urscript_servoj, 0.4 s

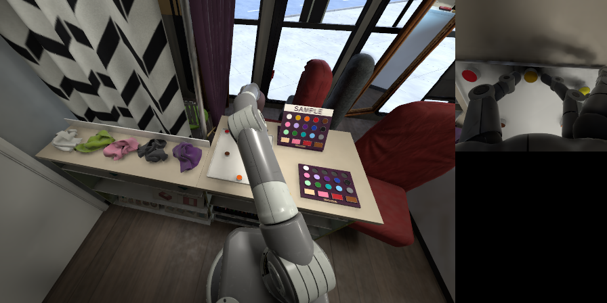R joints -27 65 -37 56 12 80 67, 772 124 30, 0 -2 -100, -8 -100 2, 39, tips 0 -33 176, 30 125 157, 0 30 178, -30 124 157. Torso joints 758. Base. Camera 15 165 771, 62 6 -78, 10 -99 0
servoj([-0.4662, 1.1411, -0.6373, 0.9861, 0.2067, 1.4018, 1.1636])
rq_move(190)
set_thumb([0.000, -0.033, 0.176])
set_index([0.030, 0.125, 0.157])
set_middle([0.000, 0.030, 0.178])
set_ring([-0.030, 0.124, 0.157])
set_torso([0.758])
set_base([0.000, 0.000, 0.0000])

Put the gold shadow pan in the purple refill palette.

servoj([-0.4648, 1.1426, -0.6375, 0.9841, 0.2070, 1.4009, 1.1633])
rq_move(216)
set_thumb([0.000, -0.022, 0.176])
set_index([0.030, 0.124, 0.157])
set_middle([0.000, 0.024, 0.178])
